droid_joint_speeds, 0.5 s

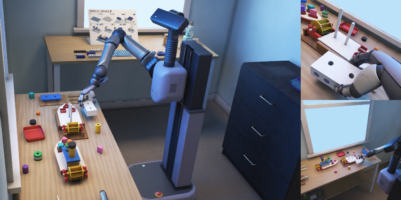R joints 131 39 40 118 68 23 -83, 499 -15 65, -5 45 -89, 99 10 0, 48, tips 13 8 104, 20 68 105, 5 68 105, -9 34 51. Torso joints 625. Base. Camera 876 1737 1063, -35 -82 -46, -94 34 11

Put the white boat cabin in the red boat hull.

[0.04, -0.25, 0.39, -0.62, 1.04, 0.38, -0.78, 0.59, 0.000, 0.000, 0.000, 0.000, 0.000, 0.000, 0.000, 0.000, 0.000, 0.000, 0.004, -0.006, -0.001, 0.000, 0.000, 0.000]
